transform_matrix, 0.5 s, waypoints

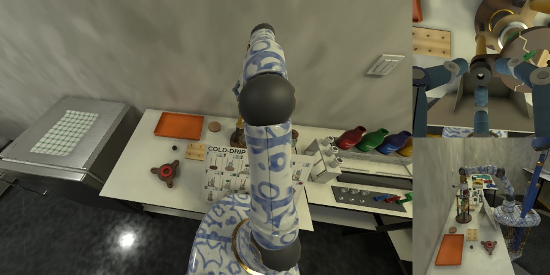R 568 67 323, 0 1 -100, -39 -92 -1, 36, tips 0 -26 146, 23 13 147, -23 13 147. Base. Head 8 53. Camera 14 161 773, 59 8 -80, 14 -99 0
matrix: 0.919 -0.394 -0.002 0.568 -0.394 -0.919 0.009 0.067 -0.006 -0.008 -1.000 0.323; gripper: 0.036; thumb: 0.000 -0.026 0.146; index: 0.023 0.013 0.147; middle: -0.023 0.013 0.147
base: 0.000 0.000 0.000
head: 0.140 0.927

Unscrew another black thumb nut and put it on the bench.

matrix: 0.648 -0.762 -0.002 0.568 -0.762 -0.648 0.010 0.067 -0.009 -0.005 -1.000 0.324; gripper: 0.010; thumb: 0.000 -0.016 0.147; index: 0.016 0.010 0.147; middle: -0.013 0.008 0.147
